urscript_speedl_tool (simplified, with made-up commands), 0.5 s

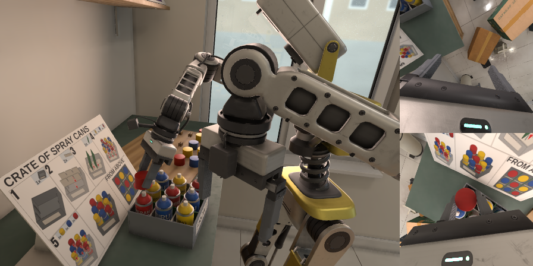R -129 397 614, -37 91 -22, -50 1 87, 42. L 64 258 327, 0 100 0, 68 0 -73, 110. Base. Camera 566, 2 38 92, 100 -6 0

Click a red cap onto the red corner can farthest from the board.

right: speedl(in_tool([-0.016, 0.001, 0.038, -0.01, -0.01, 0.00]), a=5)
right: rq_move(180)
left: speedl(in_tool([0.000, 0.000, 0.000, 0.00, 0.00, 0.00]), a=5)
left: rq_move(0)
set_base([0.000, 0.000, 0.000])
